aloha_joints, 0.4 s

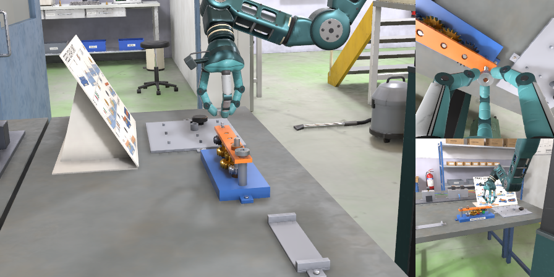R joints 25 23 88 43 -112 97, 481 -113 122, 0 0 -100, -27 -96 0, 21, tips 0 -17 152, 18 10 152, -17 10 152. Torso joints 839. Camera 1050 1047 429, -40 -87 -28, -91 42 -2
[0.442, 0.400, 1.533, 0.749, -1.953, 1.686, 0.14, 0.000, -0.017, 0.152, 0.018, 0.010, 0.152, -0.017, 0.010, 0.152, 0.839]

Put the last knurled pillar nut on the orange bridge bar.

[0.444, 0.402, 1.527, 0.750, -1.948, 1.681, 0.04, 0.000, -0.006, 0.147, 0.000, 0.001, 0.144, 0.000, 0.002, 0.143, 0.839]
